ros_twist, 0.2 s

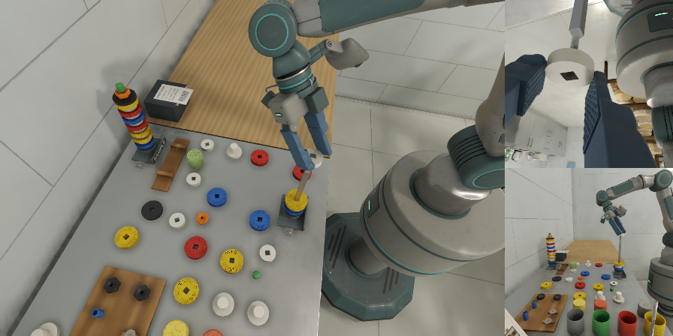R 387 221 281, -57 12 -81, -33 -94 10, 40. Camera 384 591 714, 21 -51 -83, -90 -44 4

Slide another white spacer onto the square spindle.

twist: {linear: {x: -0.001, y: 0.002, z: -0.085}, angular: {x: 0.00, y: 0.00, z: 0.00}}
gripper: {position: 0.026}
